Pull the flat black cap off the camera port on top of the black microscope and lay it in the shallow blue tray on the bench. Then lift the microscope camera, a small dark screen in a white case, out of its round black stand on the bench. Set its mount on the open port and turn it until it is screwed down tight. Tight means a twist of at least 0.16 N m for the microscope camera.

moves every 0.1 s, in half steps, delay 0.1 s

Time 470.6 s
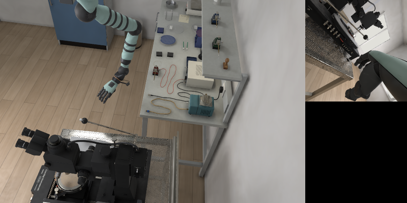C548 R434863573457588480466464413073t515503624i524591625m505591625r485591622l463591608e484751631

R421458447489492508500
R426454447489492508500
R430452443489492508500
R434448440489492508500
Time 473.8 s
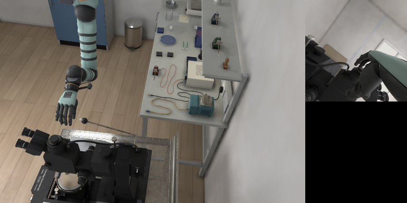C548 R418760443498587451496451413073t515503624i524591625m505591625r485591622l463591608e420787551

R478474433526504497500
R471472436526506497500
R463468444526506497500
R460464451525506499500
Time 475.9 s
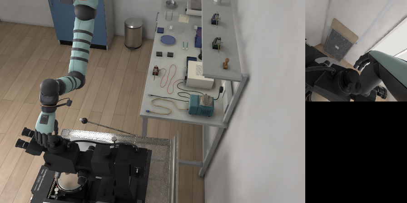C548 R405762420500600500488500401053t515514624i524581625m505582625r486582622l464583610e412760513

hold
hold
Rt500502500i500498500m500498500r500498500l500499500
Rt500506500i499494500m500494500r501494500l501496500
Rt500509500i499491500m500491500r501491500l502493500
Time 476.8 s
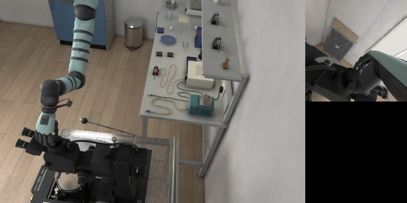C548 R405762420500600500488500401037t515520625i523570626m505572627r487569622l467570610e412760513

Rt501512498i500496499m500496498l501497500
Rt502522495i499490497m500494497
Rt502526493i499487496m500491497
Rt502522494i499485496
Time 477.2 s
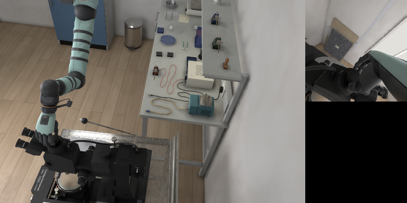C548 R405762420500600500488500401034t515522624i523571626m505572626r488566622l468566610e412760513

Rt503524494i499483496m500488497r500498500l500498500
hold
Rt504524493
hold
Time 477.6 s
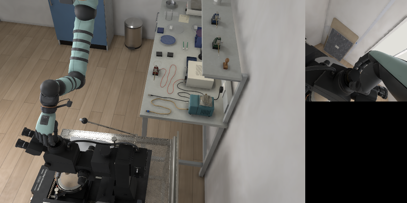C548 R405762420499600500488500401034t514522624i523570626m505572626r488564622l468564610e412760513

R500500500
R500494500
R499484502498500499500
R499470511494500499500
R500460522488500501500
R503462551483500503500
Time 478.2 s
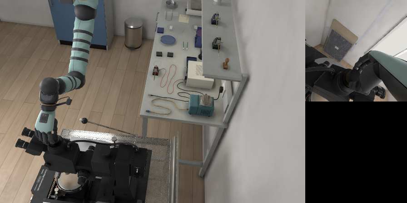C548 R404757422500600496488496401033t515523624i523570626m505570626r488564622l468564610e412761513

R507472580479500503500
R511482598479500503500
R513486603481500502500
R512498605486500502500
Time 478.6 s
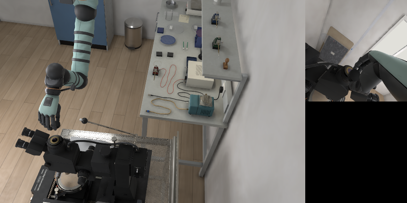C548 R406751439498598480488480403033t515523624i523570626m505570626r488564622l468564610e414773527

R511510604490500502500
R513518598493500501500i499483495m500492497
R523524588496498500500
R543534562500492500500
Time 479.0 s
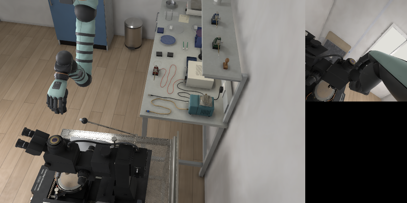C548 R409753461497596472488472405033t515523624i523570626m505570626r488564622l468564610e416784544

R563542536504486500500
R576550518504482500500
R582554510505478498500
R586558512507478499500
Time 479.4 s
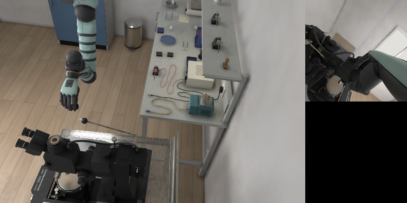C548 R423763468500596474499474404033t515523624i523570626m505570626r488564622l468564610e421789556

R586558516506478501500
R583558526506478501500
R580556529507478499500
R580558533505478498500
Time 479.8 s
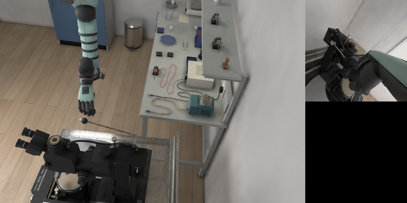C548 R442776473503598479516479404033t515523624i523570626m505570626r488564622l468564610e424791567

R577558539504478500500
R573558546506478501500
R571558549506478501500
R569558555506478501500
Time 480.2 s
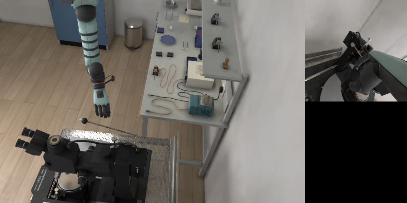C548 R459789482505599484532483407033t515523624i523570626m505570626r488564622l468564610e423793578

R564558559506478501500
R560558564504478502500
R555556568504478502500
R549552567505480503500t505524493
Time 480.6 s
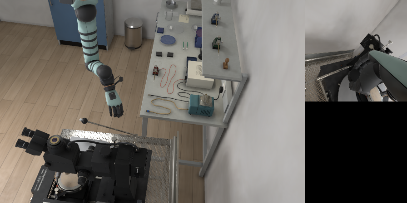C548 R472802496506599489548487413033t515523624i523570626m505570626r488564622l468564610e418793589

R544548564505482503500
R533538555504484500500
R522526540503488499500
R512514521
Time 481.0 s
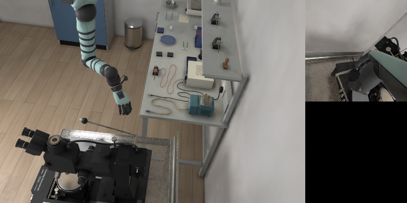C548 R480812509505600493559491419033t516522624i523570626m505570625r488564622l468564610e412792595

hold
hold
hold
R502500501
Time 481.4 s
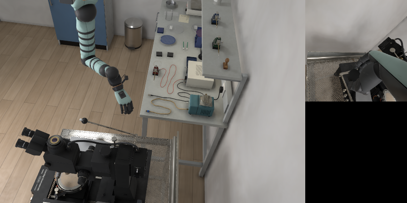C548 R481813510505600493560491420033t516522624i523570626m505570625r488564622l468564610e412792596

B498502502
Rt502524493m500493498 B493505505
B487509510
B481513514
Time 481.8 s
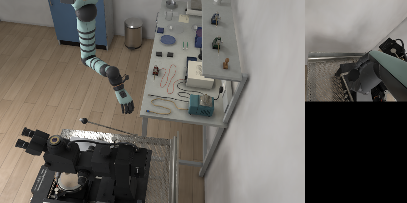C548 R483813513506600493561491421033t515523624i523570626m505570626r488564622l468564610e414792598

B476516518
B471520521
B467523525
B462526528
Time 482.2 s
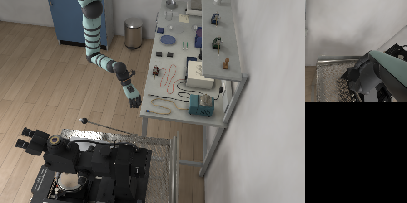C548 R496813527506600493565491425033t515523624i523570626m505570626r488564622l468564610e423792609

B458529532
B454531535
B451533537
B448535538
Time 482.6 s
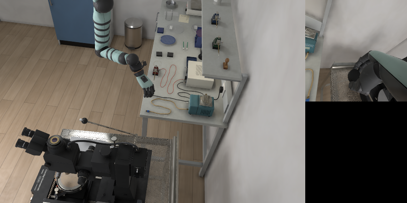C548 R517813553507600494572491432033t515523624i523570626m505570626r488564622l468564610e436792628

B445536540
B443537542
B442538544
B441539544
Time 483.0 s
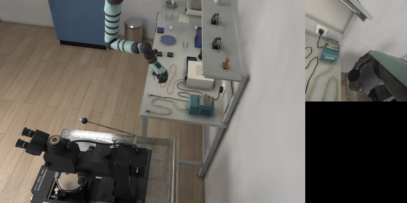C548 R538813589507600495581491441033t515523624i523570626m505570626r488564622l468564610e449792653

B441539544
B441539544
B442538543
B443537542
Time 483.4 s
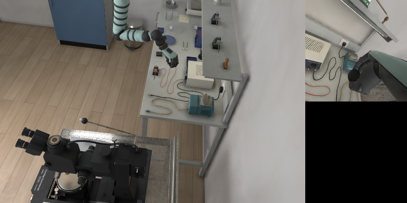C548 R556813629508600496588491453033t515523624i523570626m505570626r488564622l468564610e459792681

B445536541
B447534539
B449531537
B452529535
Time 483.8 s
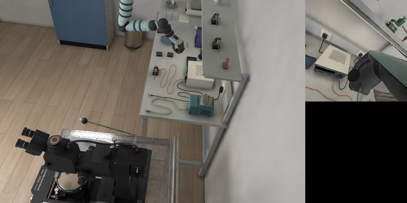C548 R567813668508600497593491464033t515523624i523570626m505570626r488564622l468564610e464792707

B457528532
B462526529
B466523525
B471520522
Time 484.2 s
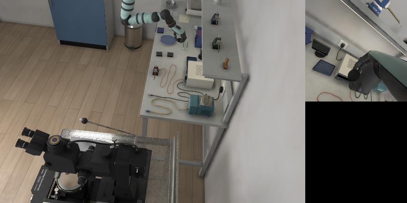C548 R572813699509600498596491473033t515523624i523570626m505570626r488564622l468564610e466792727

B476517518
B481513514
B486509510
B492506507
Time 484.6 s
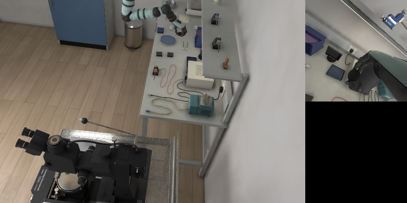C548 R574813716509600498597491478033t515523624i523570626m505570626r488564622l468564610e466792737

hold
hold
hold
hold
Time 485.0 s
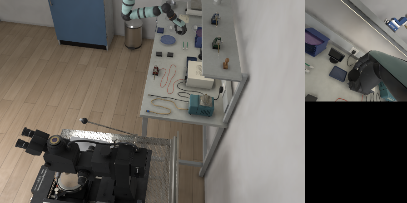C548 R574813719509600498597491479033t515523624i523570626m505570626r488564622l468564610e466792738

R502502501
R509510500503502499500
R521522499504504500500
R536540500507508499500
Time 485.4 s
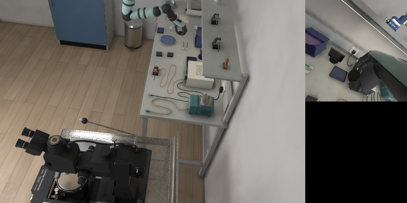C548 R576815719509600500597491478033t515523624i523570626m505570626r488564622l468564610e468792737

R551558501509512500500
R555570501511514501500
R558572500509516500500
R554578500507516499500
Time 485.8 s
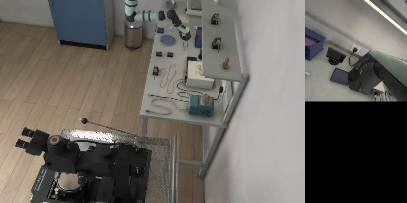C548 R588830719508599507594494467033t515523624i523570626m505570626r488564622l468564610e476793735

R554580500507518499500
R547582499504520500500
R547584499502520501500
R541588498499520502500
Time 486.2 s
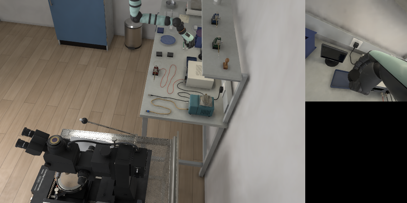C548 R599848720509599510589497454033t515523624i523570626m505570626r488564622l468564610e488793734

R536588496496522500500
R527586496493522501500
R521578495488520501500
R513556493488514501500
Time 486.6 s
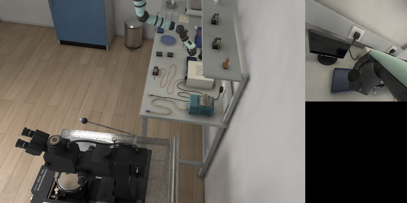C548 R606867718509600503580495441033t515523624i523570626m505570626r488564622l468564610e501791736

R504534496491508500500
R499516497496504500500
R500504500
Rt504524493i498482494m500493498
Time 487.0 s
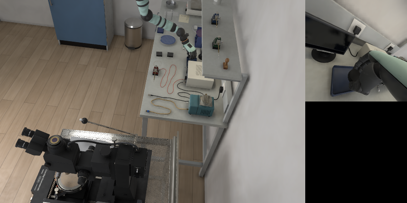C548 R606872718509600499578492438033t515523624i523570626m505570626r488564622l468564610e505790737

hold
R500502500499500502500
R505512498500500504500
R512522499501502507500
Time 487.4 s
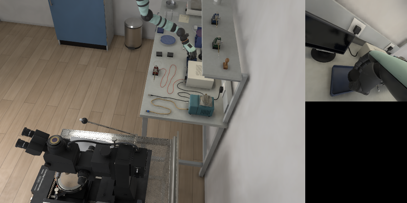C548 R607873717507600499578494438033t515522624i523570625m505570626r488564622l468564610e507789737

R515532496500502509500
R515538496501500512500
R511534496
R504528500500500504500
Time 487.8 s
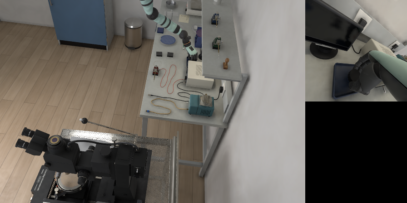C548 R610880717501600499578499437033t515522624i523570625m505570626r488564622l468564610e519785737

R497522501
R502512501
R500508500
hold
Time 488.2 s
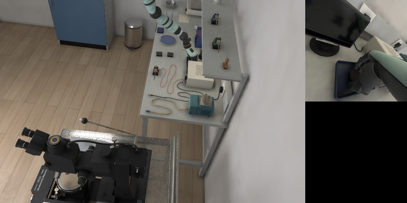C548 R610884717500600499578500437033t515522624i522569625m505569625r488564622l468564610e523783737

hold
Rt504525493i499483495m500495499
R500500500
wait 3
Rt503522494i499486496m500495499
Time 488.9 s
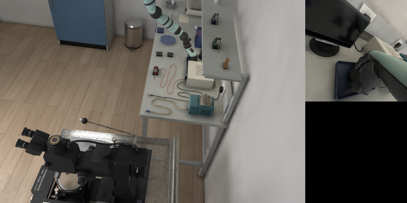C548 R610883717500600499578500437033t515522624i523570625m505569626r488564622l468564610e523783737

Rt501509499i499494499m500498500
Rt500499500i500501500m500501500
Rr500501500l500501500
Ri500501500m500501500r500502500
Rt500500499m500501500l500502500
